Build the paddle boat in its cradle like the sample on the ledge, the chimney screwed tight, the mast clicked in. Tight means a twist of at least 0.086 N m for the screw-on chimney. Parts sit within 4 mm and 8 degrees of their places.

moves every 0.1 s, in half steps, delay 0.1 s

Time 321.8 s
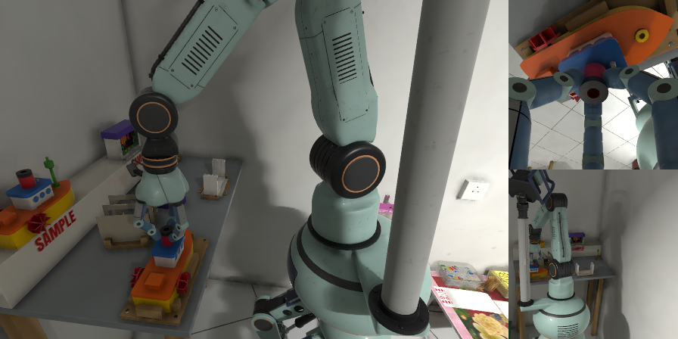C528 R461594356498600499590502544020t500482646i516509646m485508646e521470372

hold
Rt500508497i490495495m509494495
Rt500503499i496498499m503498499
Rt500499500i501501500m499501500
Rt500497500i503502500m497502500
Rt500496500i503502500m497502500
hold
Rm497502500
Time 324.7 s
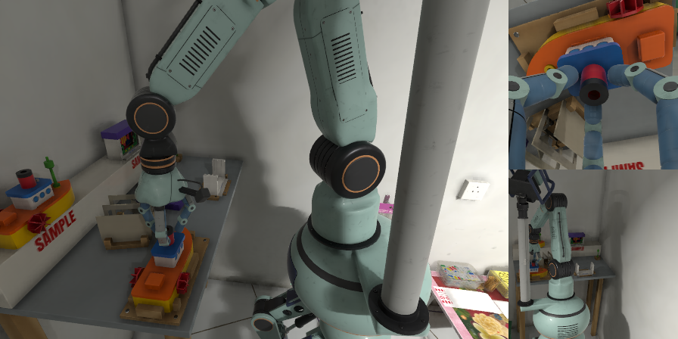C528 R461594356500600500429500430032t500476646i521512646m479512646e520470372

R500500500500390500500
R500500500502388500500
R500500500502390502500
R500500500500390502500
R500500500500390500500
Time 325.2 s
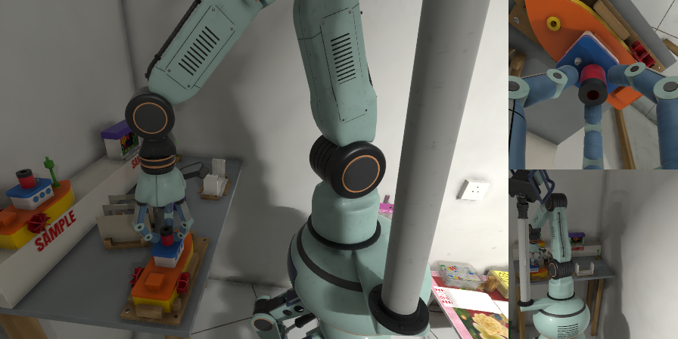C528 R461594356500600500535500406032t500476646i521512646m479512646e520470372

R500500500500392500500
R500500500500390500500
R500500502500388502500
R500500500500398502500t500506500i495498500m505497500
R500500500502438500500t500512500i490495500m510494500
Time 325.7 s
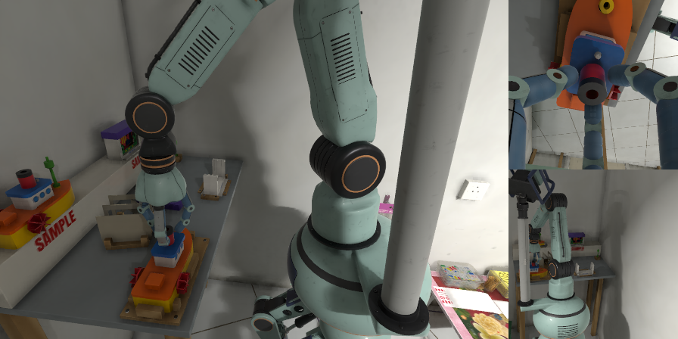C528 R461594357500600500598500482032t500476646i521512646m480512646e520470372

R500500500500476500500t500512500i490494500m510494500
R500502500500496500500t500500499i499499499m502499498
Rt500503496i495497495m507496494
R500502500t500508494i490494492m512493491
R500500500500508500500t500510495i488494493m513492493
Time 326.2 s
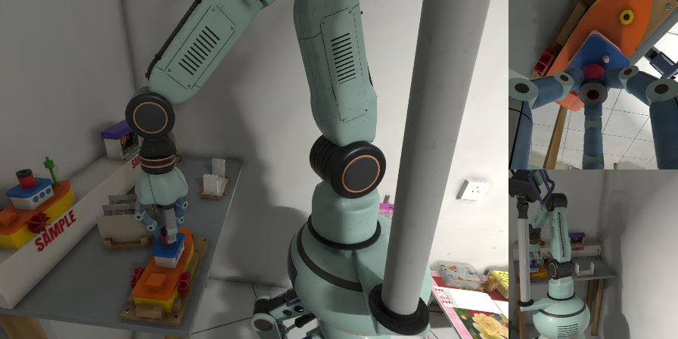C528 R461594356500600500600500501022t500481647i516509647m483510647e520470371

R500500500500546500500t500509496m512493494
R500500500500588500500t500505497i493497497m508495496
R500498500500606500500t500506497i493496497
R500498500498608500500t500507497i491496496m510494495
R500500500498612500500t500508497i489495495m511493495
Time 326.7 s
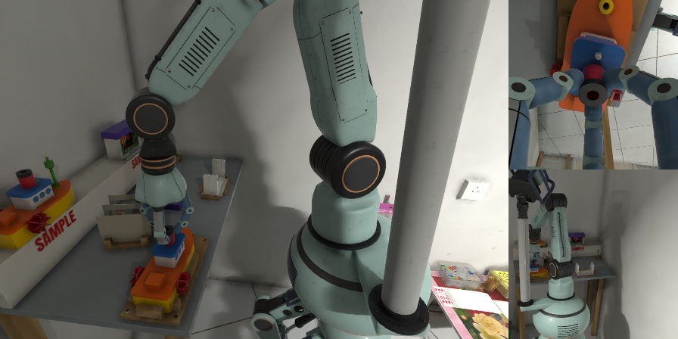C528 R461595356500600500580500440021t500482646i516509646m484510646e520470371

R500500500500610498500t500509496m511492494
R500500500500608498500
R500500500500610500500
R500500500500610500500
R500500500500610500500
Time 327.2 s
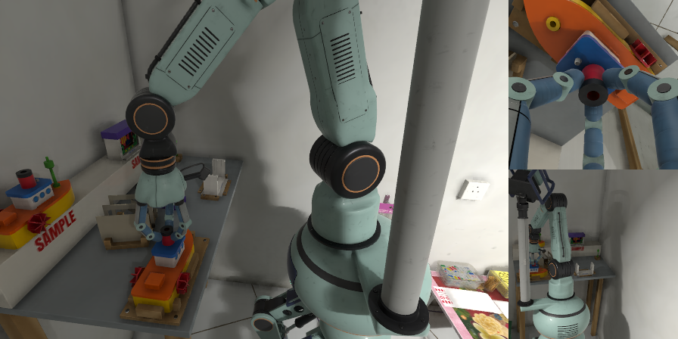C528 R461595356500600501489501401020t500482645i516509645m484509646e520470371

R498500500498612498500
R500498500498610498500
R500498502500610500500
R500500502500610500500
R500500500500610500500
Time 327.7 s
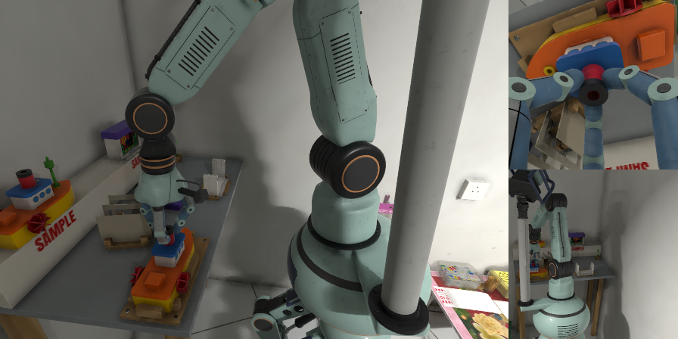C528 R461595357500600500409500459020t500482645i516509646m484509646e520470371

R500500500500610500500
R500500500498610500500
R500500500498610500500
R500500500500610498500
R500500500500610498500
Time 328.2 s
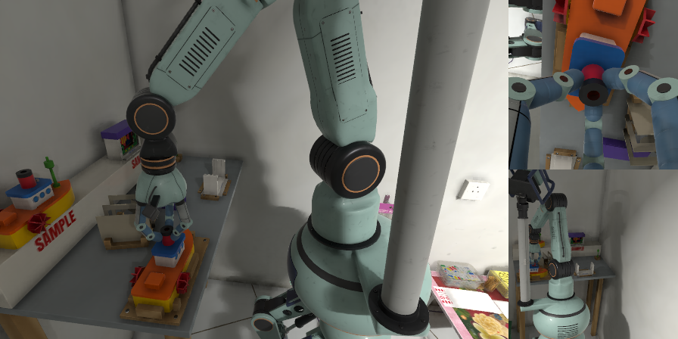C528 R461595356500600500413500549020t500482645i516509646m484509646e520470371

R500500500500610500500i488495495m511491494
R500500502500612500500
R500500500500610500500
R500500500500610500500
R500500500500608500500
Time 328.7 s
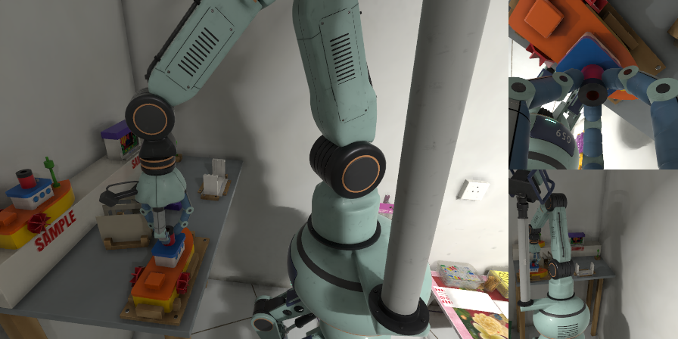C528 R461595356500600501508499600020t500482646i515509646m484509646e519470371

R500498500500610500500
R500498500500610500500
R500500500498602500500
R500500500500564500500
R500498500500522500500
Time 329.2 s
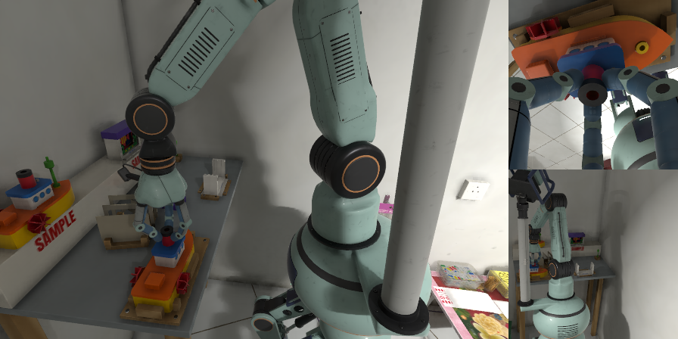C528 R461595356500600500587500549020t500482646i515509646m484509646e519470371

Rt500507497i491496496m509493495
Rt500505498i493498497m507494496
Rt500504498i495498497m506496497
Rt500502499i498499499m502499499
Rt500499500i501500500m499501500
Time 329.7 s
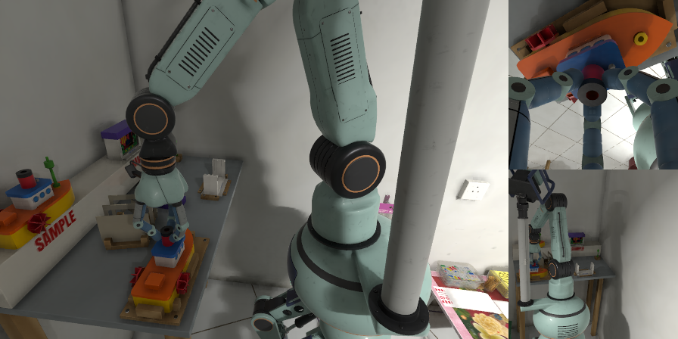C528 R461595356500600500589500546021t500481646i516509646m483509646e520470371

Rt500497500i502501500m498501500
Ri502501500m498501500
hold
R500500500500492500500i502501500m499501500
R500502500500454500500t500499500i502502500m499501500
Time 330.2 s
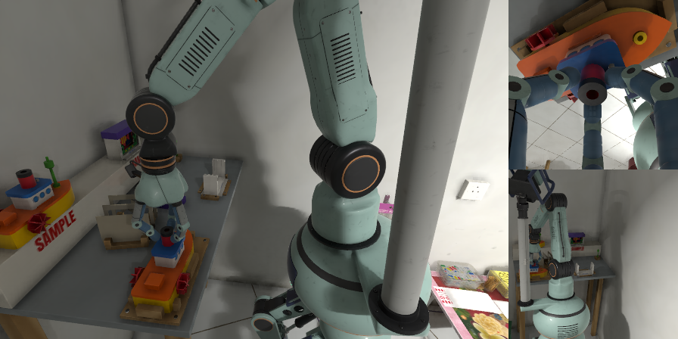C528 R461595356500600500589500547027t500478646i518510646m481510646e520470371

R500502500500412500500m499501500
R500500500500392502500t500498501i502501501
R500500502500388502500
R500500502502390500500m499501500
R498500500502390500500
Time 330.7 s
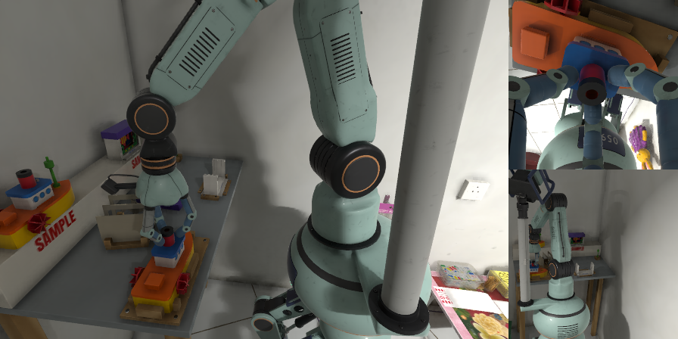C528 R461595357500600501513499599032t500476647i521512647m480511646e520470371

R498500498500390500500
R500500500500388500500
R502500500500388500500
R500500500500388500500
R500500500500388500500
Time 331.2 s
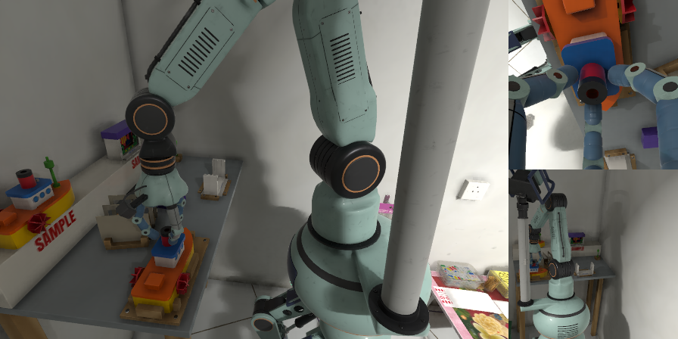C528 R461595356500600501420500561032t500476647i521512647m479512646e519470371

R500500500500388502500
R500500500500388502500
R500500500500388500500
R500500500500388500500
R498500500500390500500
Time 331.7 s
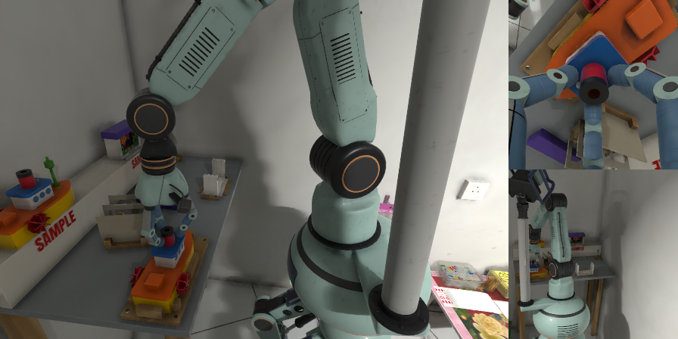C528 R461595356500600500404500471032t500476647i521512647m479512646e520470371

R500500500502390500500
R500500500502390502500
R500500500500390502500
R500500500500390500500
R500500500502388500500
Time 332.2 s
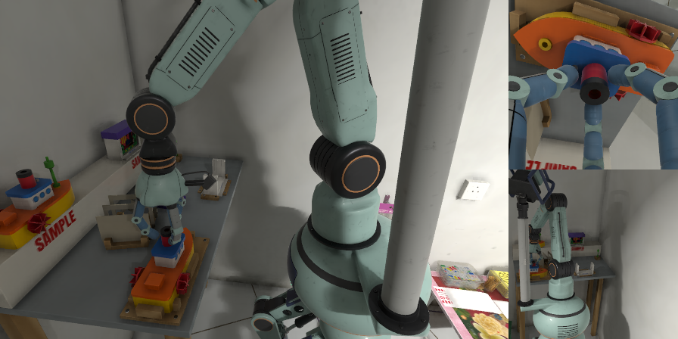C528 R461595357500600500487500401032t500476647i521512647m479512646e520470371

R500500500502388502500
R500500500500390502500
R500500500500390500500
R500500500500388500500
R500500500500390500500
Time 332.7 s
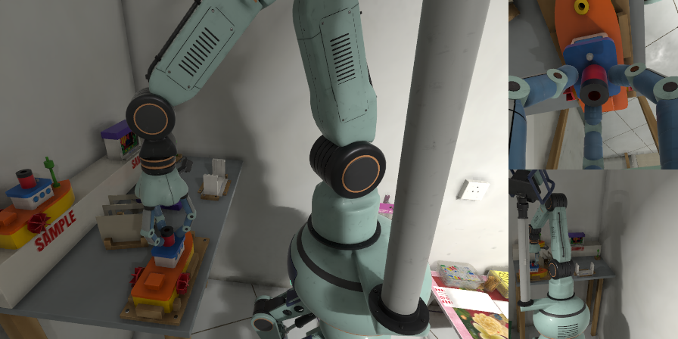C528 R461595356500600500580500440032t500476647i521512647m479512646e519470371

R500500500500390502500
R500500500500396502500t500506500i494497500m504498501
R500500500502436500500t500512500i489494500m510495501
R500500500502478500500t500513500i489494500m510494500
R500500500500496500500t500501499i498499498m502499498
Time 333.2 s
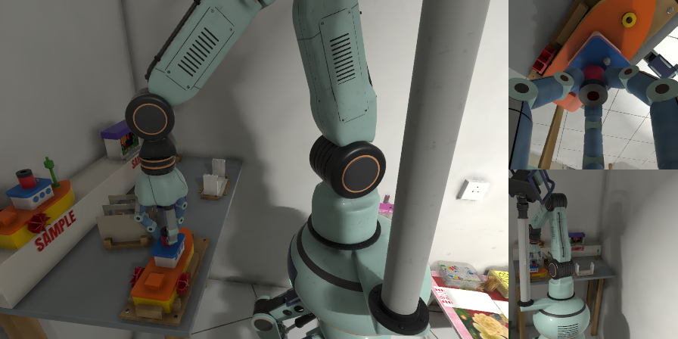C528 R460595356500600501600500506021t500483648i516510649m482510649e519470371

Rt500503496i494496494m507496494
Rt500508494i489493492m512493492
R500500500500510500500t500510494i487492492m514492492
R500498500500548500500t500510495m513493493
R500498500500588500500t500509496i487494494
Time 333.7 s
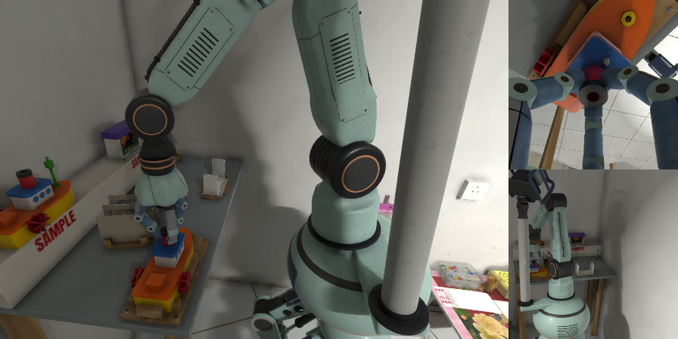C528 R461595357500600500600500491020t500483646i516508646m484510646e519470371

R500500500500606500500m512492494
R500500500498610500500
R500498500498610500500
R500498500500610498500
R500500500500612498500
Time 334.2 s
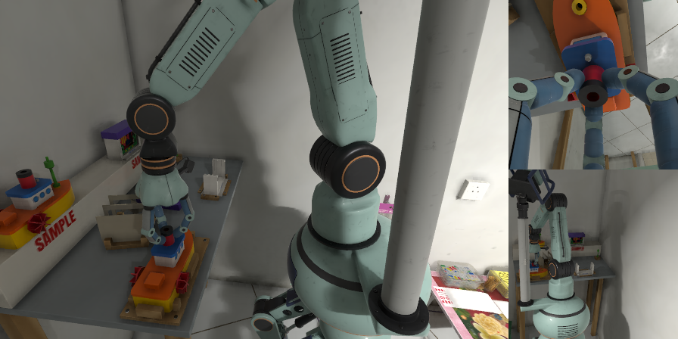C528 R461595357500600500553500415020t500482646i516508646m484510646e520470371

R500500500500612500500
R500500500500612500500
R500500500498610500500
R500500500498610500500
R500498500500614498500m511491494
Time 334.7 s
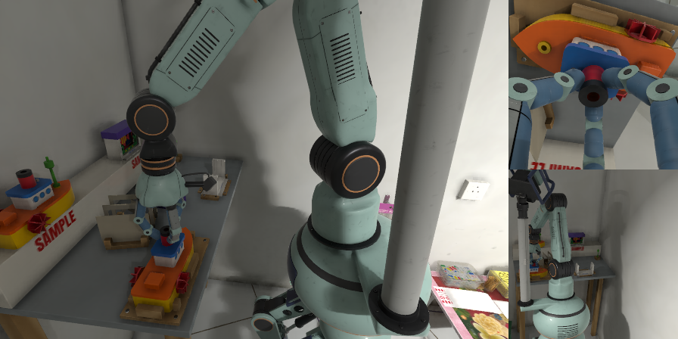C528 R461595356500600500453500412020t500483646i516508646m484510646e519470371

R500498500500612498500
R498500500498610500500
R500500500498612500500
R500500502500612500500
R500500502500610498500
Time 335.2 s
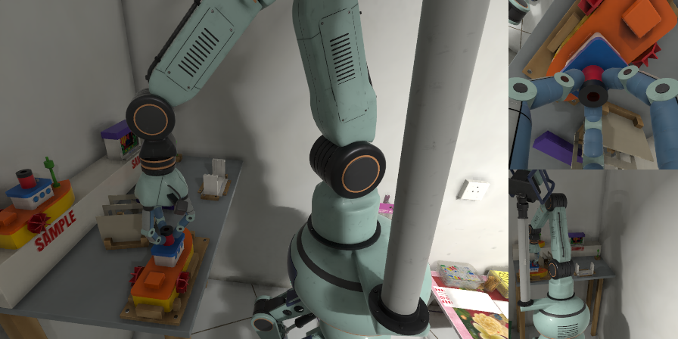C528 R461595356500600500400500507020t500482646i516508646m484510646e519470371

R500500500500612498500
R500500500500612500500
R500500502500612500500
R500500502500612500500
R500500500500612500500
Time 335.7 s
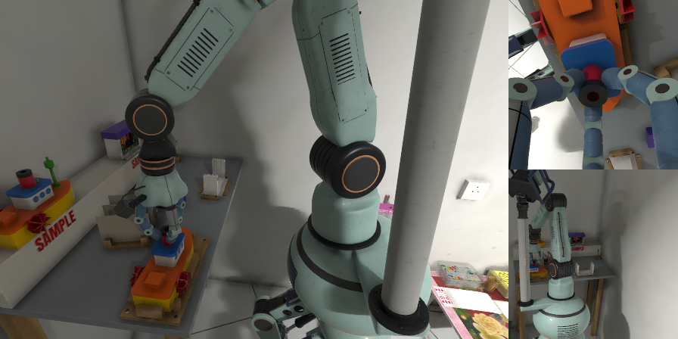C528 R461595357500600500456500590020t500482646i516508646m484509646e519470371

R500500500500612500500
R500500502498612500500
R500500502498612500500
R500498500500610500500
R500498500500610498500
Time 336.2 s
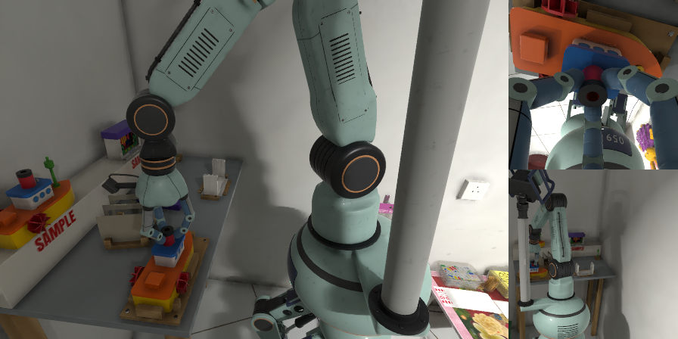C528 R461595357500600500556500583020t500482646i515508646m483509646e519470371

R500500500500604498500
R500500500500564500500
R500500500500522500500
hold
hold
